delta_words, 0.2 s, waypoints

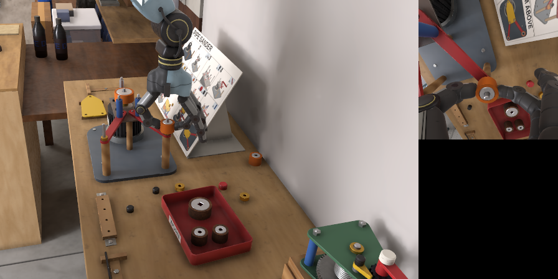R -66 592 1053, 0 100 0, 100 0 -3, 32, tips 0 -30 157, 30 95 176, 0 24 159, -30 95 176. Camera 1572, 4 51 86, 100 -7 0

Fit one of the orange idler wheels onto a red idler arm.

R right 0 cw 1 close 2t500500500i500501499m500500501r500500500
